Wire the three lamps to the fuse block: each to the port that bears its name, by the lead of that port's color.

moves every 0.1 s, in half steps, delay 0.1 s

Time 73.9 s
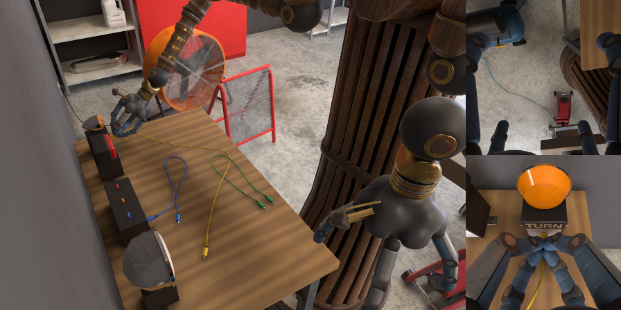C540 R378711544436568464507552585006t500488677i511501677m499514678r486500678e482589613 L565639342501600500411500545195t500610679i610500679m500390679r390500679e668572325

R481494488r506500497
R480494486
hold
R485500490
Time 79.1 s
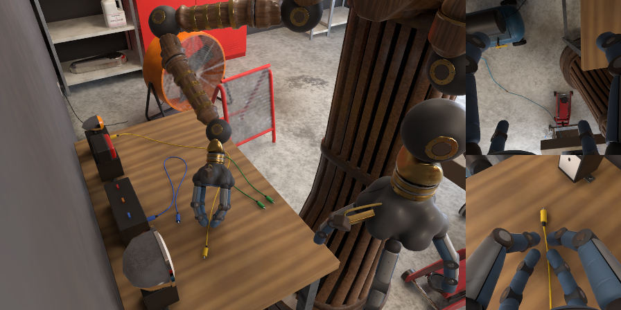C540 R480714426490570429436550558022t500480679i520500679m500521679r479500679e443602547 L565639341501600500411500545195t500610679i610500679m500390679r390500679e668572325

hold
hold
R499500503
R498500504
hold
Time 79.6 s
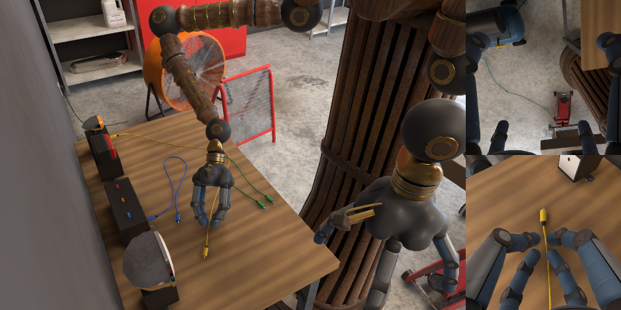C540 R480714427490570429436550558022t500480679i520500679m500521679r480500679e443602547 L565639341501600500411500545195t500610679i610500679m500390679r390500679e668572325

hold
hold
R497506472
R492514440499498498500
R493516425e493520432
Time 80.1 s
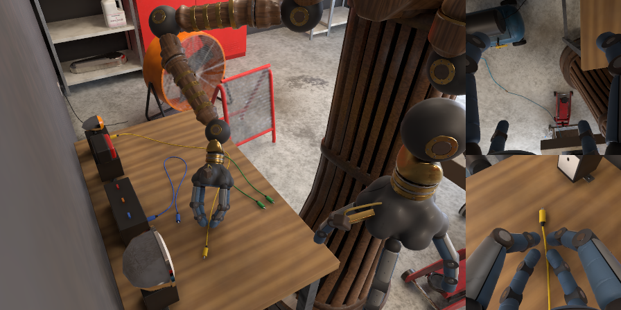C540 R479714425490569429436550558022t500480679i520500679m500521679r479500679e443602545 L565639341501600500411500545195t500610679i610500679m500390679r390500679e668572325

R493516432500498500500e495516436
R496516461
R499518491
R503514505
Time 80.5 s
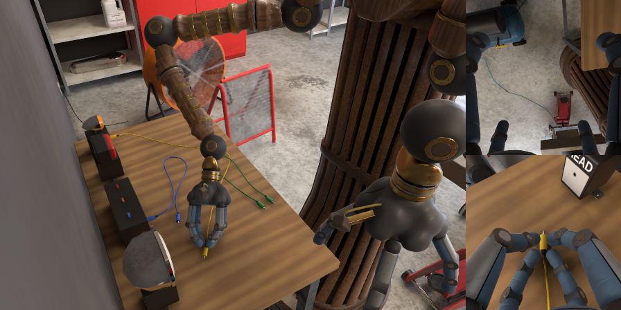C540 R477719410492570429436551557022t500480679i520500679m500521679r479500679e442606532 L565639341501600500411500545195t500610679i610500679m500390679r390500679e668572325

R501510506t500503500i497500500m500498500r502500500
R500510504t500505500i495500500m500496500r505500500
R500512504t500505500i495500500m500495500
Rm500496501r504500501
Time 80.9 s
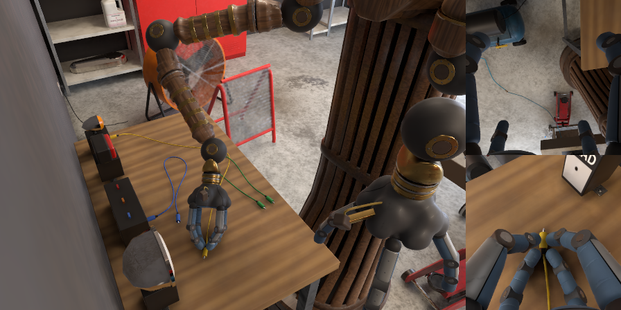C540 R478721411492569429436551557017t500482679i518500679m500519678r482500679e442608532 L565639341501600500411500545195t500610679i610500679m500390679r390500679e668572326

R501504502t500504498i495500498m499498499r503501499
R500500500t500506497i491500496m498494497r506502497
R500496500t500506497i491500496r507502496
R501490502t500505498m498494497
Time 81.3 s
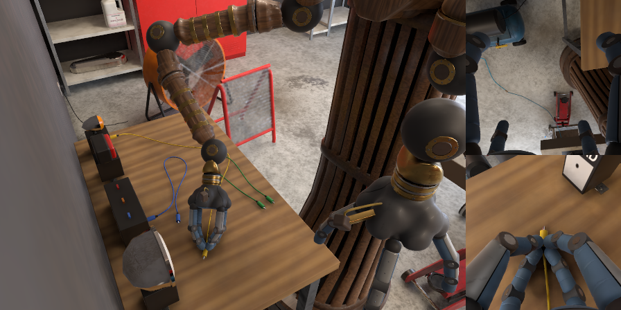C540 R478722411492570429436551557007t500487678i513500678m502514677r487499678e442609532 L565639341501600500411500545195t500610679i610500679m500390679r390500679e668572325

R502484503
R502480503t500503498i496500497m499495497r505501497
R501476502
R501472502
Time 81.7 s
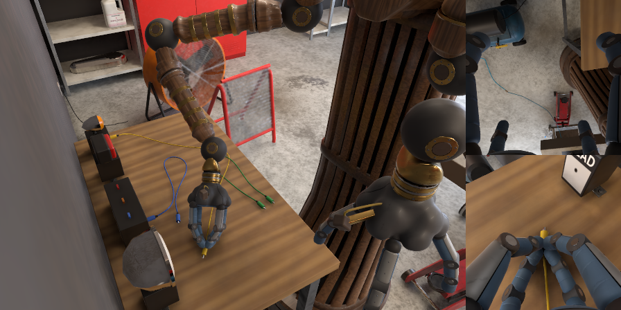C540 R478720411492570429436551557006t500488678i511500677m501514677r487499678e442607532 L565639341501600500411500545195t500610679i610500679m500390679r390500679e668572326

R499472503t500504498i494500497m498494497r506501497
R499482503
hold
hold
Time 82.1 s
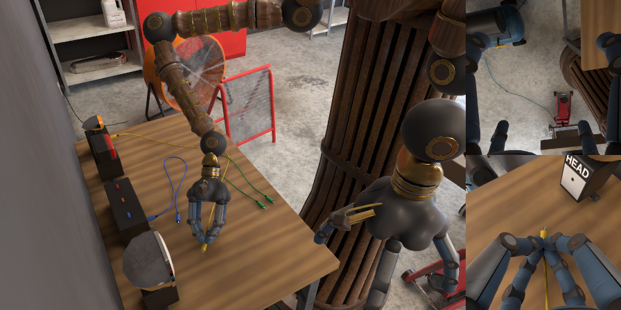C540 R478715411491570429436551557006t500488677i511500677m501514677r487499677e441602532 L565639341501600500411500545195t500610679i610500679m500390679r390500679e668572325

R501498502
hold
Rt500503499i496500498m499495498r505501498
Rt500504498i495500497m499494497r506501497
R509498507500502500500
R521494516500508500500t500503498i495500497r505501497e504520514
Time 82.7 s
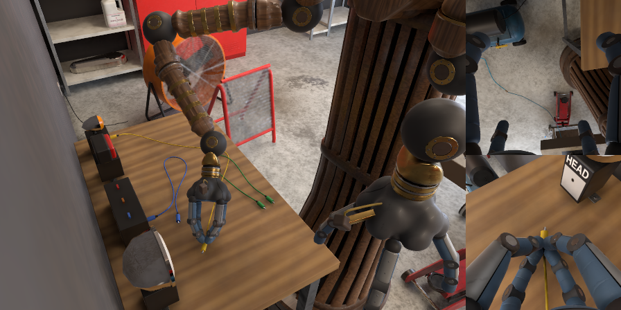C540 R478715411491570429436551557006t500489678i511500677m502514678r487499678e441602532 L565639341501600500411500545195t500610679i610500679m500390679r390500679e668572326

R524492532500516500500e508534530
R514494552498524501500r506501497e510536545
R497496567498530501500t500504498e515536556
R484496572500534500500i494500497e518536566
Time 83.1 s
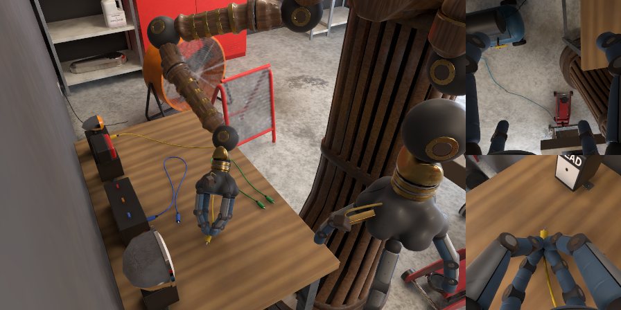C540 R481713419482569430444551565006t500488678i511500677m502514678r487499678e443607538 L565639341500600500411500545195t500610679i610500679m500390679r390500679e668572326

R475498573500536500500
R468498572500536500500
R463498571500536500500
R456498570500536500500e525520562
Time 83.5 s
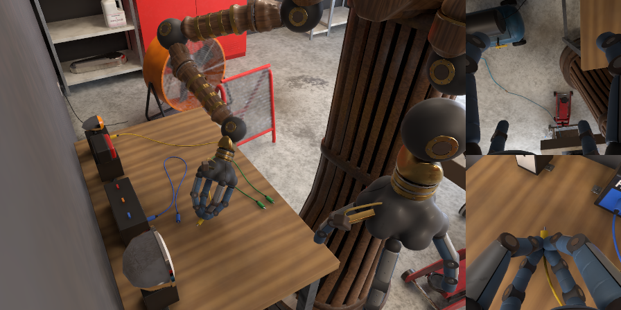C540 R474713435464569437464551578006t500489678i511500677m502514678r487499678e447614553 L565639341500600500411500545195t500610679i610500679m500390679r390500679e668572326

R449498567501536502500e525518557
R442498562501536502500
R431500557500534500500
R420500549500534500500e515502533
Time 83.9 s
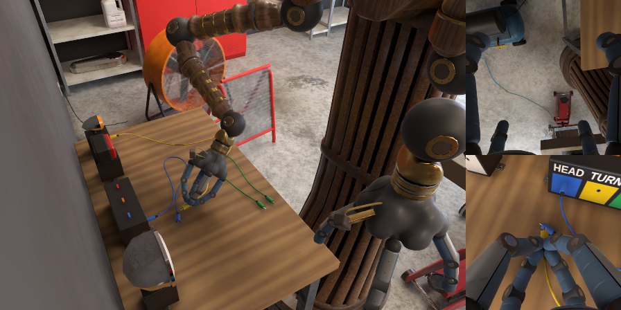C540 R462712449449570449486551585006t500489678i511500677m502514678r487499678e452617566 L565639341501600500411500545195t500610679i610500679m500390679r390500679e668572325

R415498534501530502500e507500517
R415498513501522502500i495500497e498494501
R426498497500514500500
R445498489500508500500
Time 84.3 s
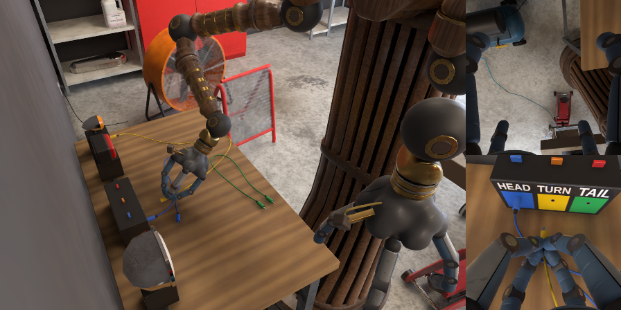C540 R443713455440570460502551586006t500489678i511500677m502514678r487499678e454616571 L565639341501600500411500545195t500610679i610500679m500390679r390500679e668572325

R466496490
R488498495
R500498500
hold
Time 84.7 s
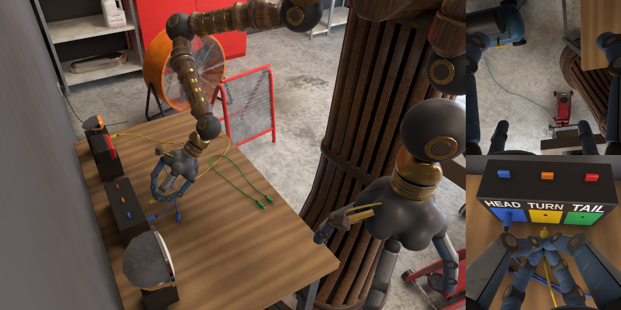C540 R437712453440570462504551586006t500489678i511500677m502514678r487499678e452614568 L565639341501600500411500545195t500610679i610500679m500390679r390500679e668572325

hold
hold
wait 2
R503500501
hold
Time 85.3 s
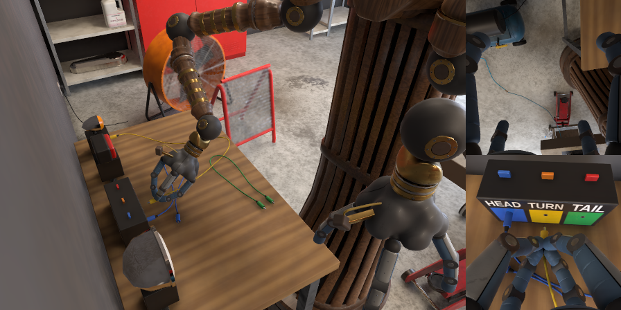C540 R437712453439570462504551586006t500489678i511500677m502514678r487499678e453614568 L565639341501600500411500545195t500610679i610500679m500390679r390500679e668572325

hold
hold
R489498497499502505500
R478496490496502509500
R478496490
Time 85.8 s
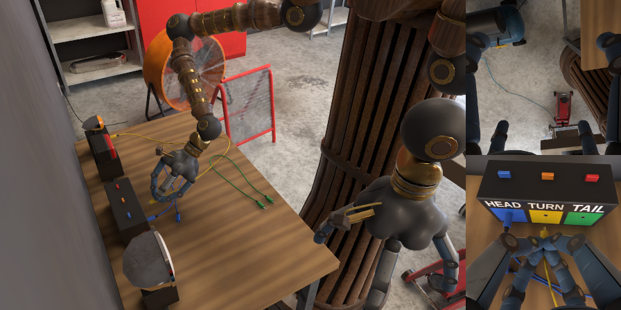C540 R436712453438569462504552586006t500489678i511500677m502514678r487499678e453615568 L565639341501600500411500545195t500610679i610500679m500390679r390500679e668572325

R484498493
R488498495
R492498498
R495498499
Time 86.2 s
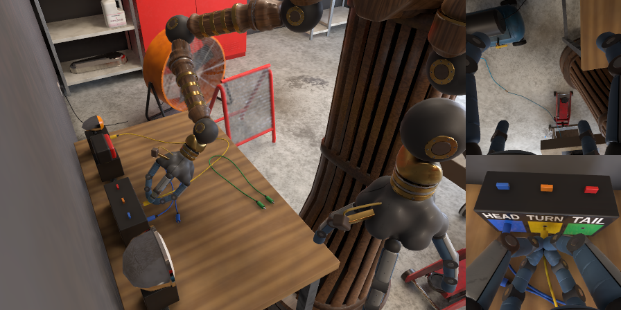C540 R432712450436567461503553585006t500489678i511500677m502514678r487499678e452616566 L565639341501600500411500545195t500610679i610500679m500390679r390500679e668572325

R495498499
R495498499t500503498m499494497r505501497
Ri496499498
hold
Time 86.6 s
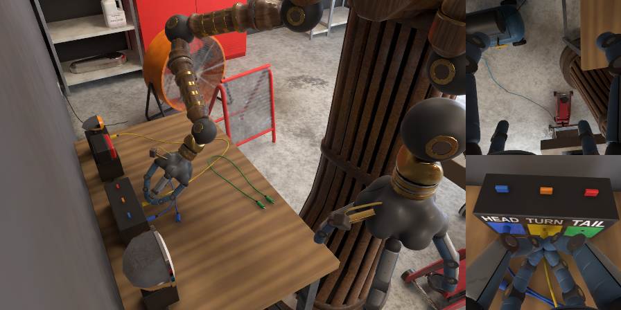C540 R431712450437567461503553585006t500489677i511501677m501514678r487499678e452615566 L565639341501600500411500545195t500610679i610500679m500390679r390500679e668572325

Rt500503499
hold
R496496500
R490494499i495500497m499494497r506500497
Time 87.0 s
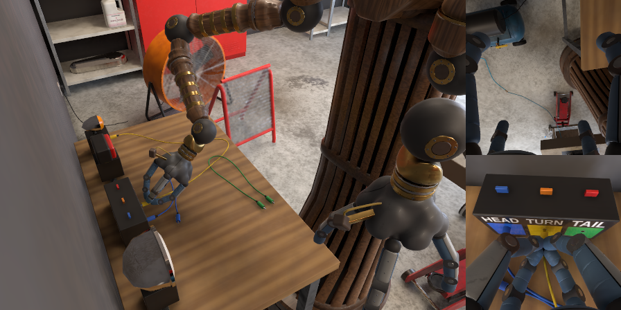C540 R431712450437567461503553585006t500489678i511500677m501514678r487500677e452615566 L565639341501600500411500545195t500610679i610500679m500390679r390500679e668572325

R486494496
R485496495r506500497e501504497
R483496494e500504496
R480496493i496499498
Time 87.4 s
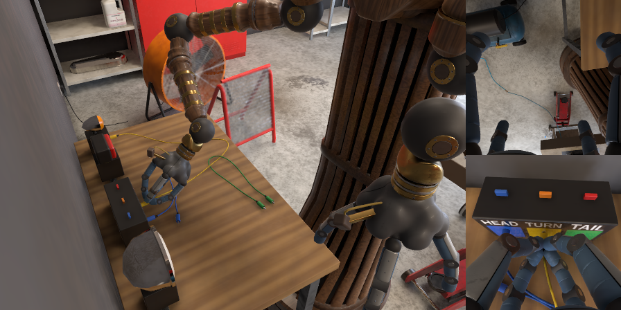C540 R429711449437567461503552585006t500489678i511501677m500515678r486500678e451614566 L565639341501600500411500545195t500610679i610500679m500390679r390500679e668572325

R476496491
R477498493
R478498494
R482500497
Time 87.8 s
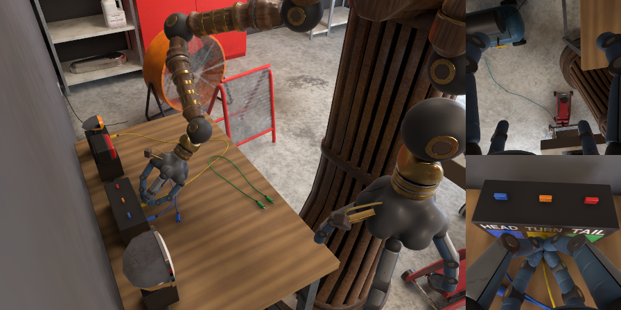C540 R428711449438568461504552585007t500490677i511502677m498517679r483501679e451613565 L565639341500600500411500545195t500610679i610500679m500390679r390500679e668572325

R493504500
R504506502t500500499i499498500m503495498r507499497
R510506506t500500499m502495498
R513502506t500501500r504500498
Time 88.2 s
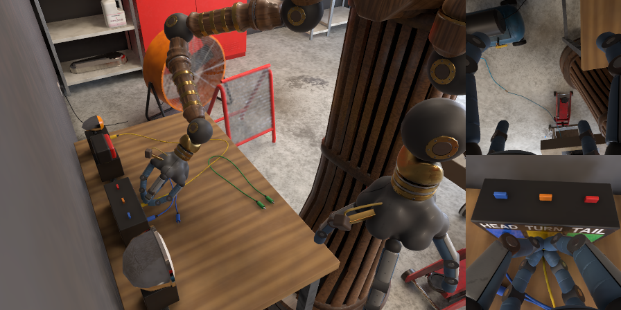C540 R428712449437567461503552585006t500489677i511501677m500515678r485500678e451614565 L565639341501600500411500545195t500610679i610500679m500390679r390500679e668572325

R514500508t500499500i501499499m499499499r501501499
R511498507t500494501i505500500m499504500r496501500
R508496505t500491501i508500501m499507501r493501501
R508492505m500507501
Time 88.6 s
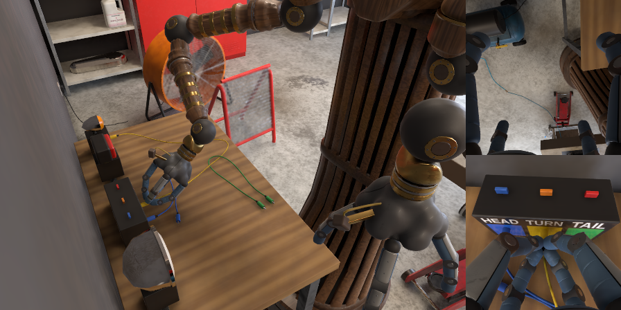C540 R430712450436567461503553585008t500487678i513500677m500514677r486500678e452615566 L565639341501600500411500545195t500610679i610500679m500390679r390500679e668572325

R511486507i505500501m500505501
R519482512
R526484517
R532490518e508506514
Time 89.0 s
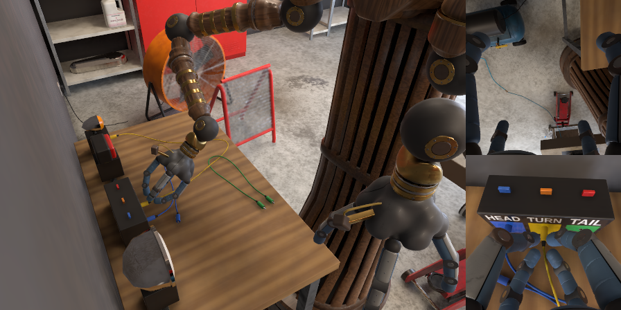C540 R433710451436567461503553585022t500479679i520500679m500521678r480500679e452614567 L565639341501600500411500545195t500610679i610500679m500390679r390500679e668572325

R522496513
Rm500499500
hold
hold
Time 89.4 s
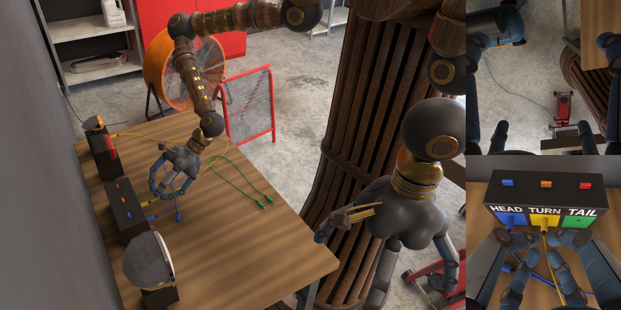C540 R437708454436566461503553585022t500479679i521500679m500521679r480500679e453615570 L565639341501600500411500545195t500610679i610500679m500390679r390500679e668572325

R502484503500494500500
R505472509500484500500
R507472512500474500500
R508480514500468500500
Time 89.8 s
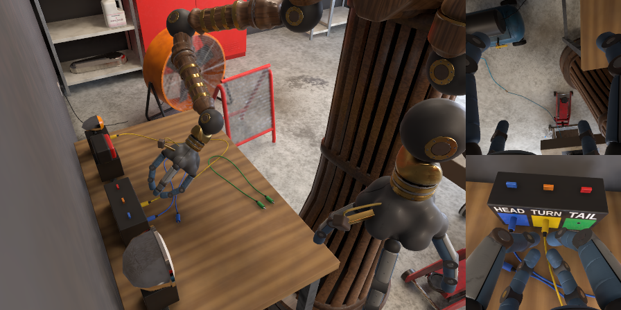C540 R437706454439567458498552585022t500479679i521500679m500520679r480500679e453610572 L565639341501600500411500545195t500610679i610500679m500390679r390500679e668572325

R509488516499464498500
R509492516501462497500
R509494516501462497500
R509496516501462497500
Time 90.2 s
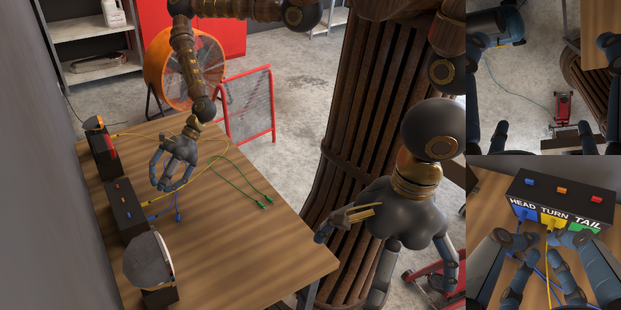C540 R440703456451567444477552582022t500479679i521500679m500520679r480500679e454595579 L565639341501600500411500545195t500610679i610500679m500390679r390500679e668572325

R508500514502460499500
R508502514500460500500
R508502514499462498500
R508504514502462499500
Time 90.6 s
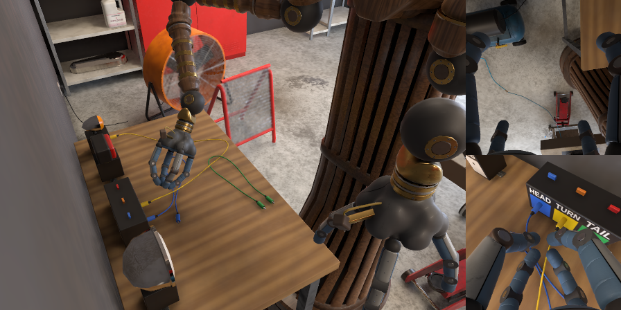C540 R442703458470568433454552573022t500479679i521500679m500520679r480500679e456585583 L565639341501600500411500545195t500610679i610500679m500390679r390500679e668572325

R507506512502462499500
R510510508502462499500
R509512507502462499500
R509514507500462500500
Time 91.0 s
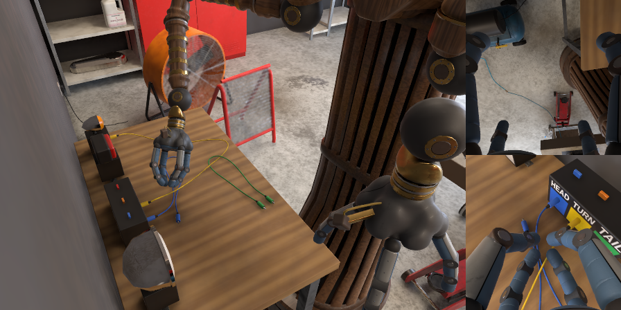C540 R444704461490569428436551558022t500479679i521500679m500520679r480500679e457582585 L565639341501600500411500545195t500610679i610500679m500390679r390500679e668572325

R508520505500464500500
R510526501502466499500
R509530495502474499500e484530472
R507532491500484500500e486528476
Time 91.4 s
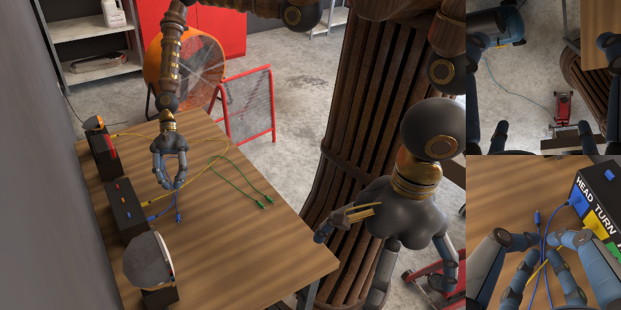C540 R447709461510569428423551538022t500479679i521500679m500520679r480500679e457586584 L565639342501600500411500545195t500610679i610500679m500390679r390500679e668572325

R506520494500492500500e491518484
hold
hold
R501498502
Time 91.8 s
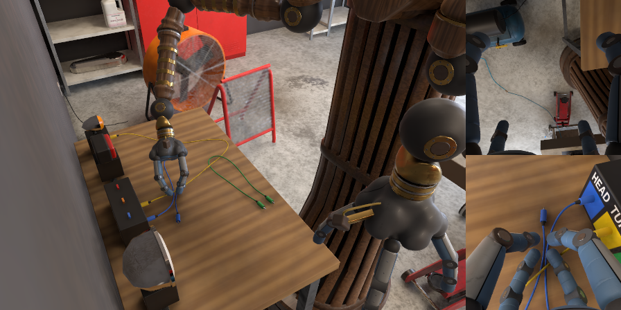C540 R448714460516569430420551532022t500479679i521500679m500520679r480500679e455590581 L565639341501600500411500545195t500610679i610500679m500390679r390500679e668572325

hold
R502502496
R511508471
R518514443500502500500
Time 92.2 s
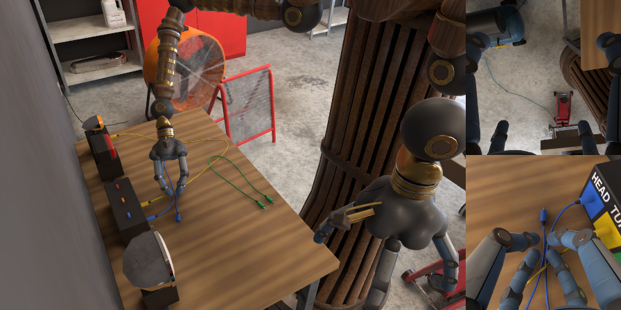C540 R448714460516569430420551532022t500479679i521500679m500520679r480500679e455591581 L565639341501600500411500545195t500610679i610500679m500390679r390500679e668572325

R523516428
R521518434500502500500
R514520461
R507520489m500501500
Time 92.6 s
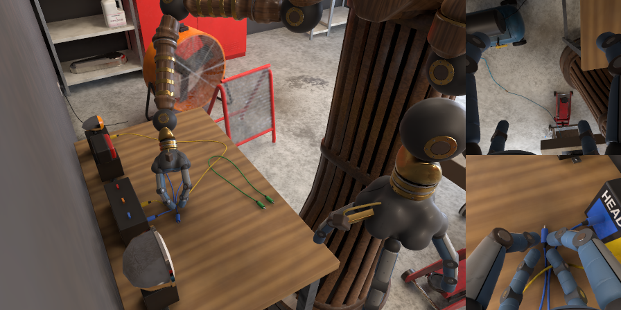C540 R452718446515569430421551533022t500479679i521500679m500520679r480500679e449594569 L565639341501600500411501545195t500610679i610500679m500390679r390500679e668572325

R503514501
R501510502500500500500t500503500i498500500m499498500r503500500
R498512501t500505500i496500500m498496501r505500500
R497514502t500505500i495500500r505500500
